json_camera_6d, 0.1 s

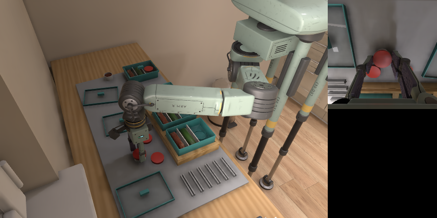R -86 147 827, 1 74 67, -43 -61 67, 46. Base. Camera 715, 0 -74 -67
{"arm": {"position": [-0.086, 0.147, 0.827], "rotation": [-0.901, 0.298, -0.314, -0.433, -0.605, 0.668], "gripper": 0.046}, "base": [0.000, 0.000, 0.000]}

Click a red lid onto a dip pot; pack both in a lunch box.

{"arm": {"position": [-0.086, 0.147, 0.828], "rotation": [-0.901, 0.296, -0.317, -0.433, -0.608, 0.665], "gripper": 0.038}, "base": [0.000, 0.000, 0.000]}
